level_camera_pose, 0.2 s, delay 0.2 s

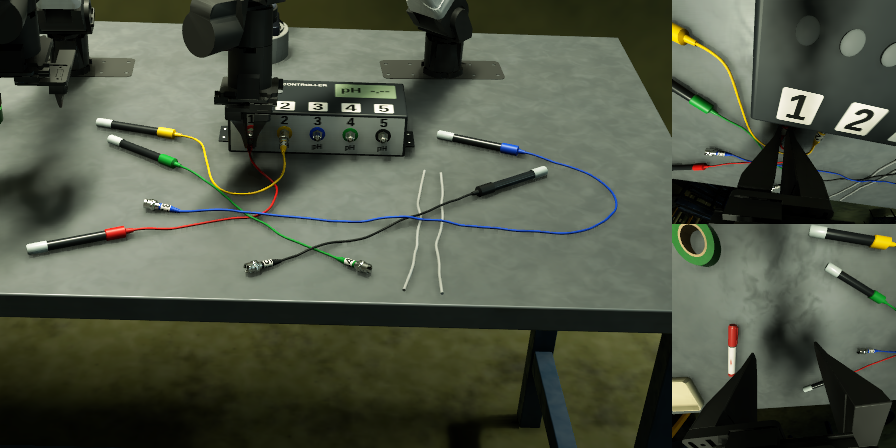R -372 664 1305, -2 100 3, 100 1 8, 75. L -90 739 1349, -1 98 -18, 100 1 2, 7. Camera 1629, 2 54 84, 100 -4 0
R407666576498600503600501508075 L477685587499598482600501502007

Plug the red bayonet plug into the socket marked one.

L477685587499598482600501502023
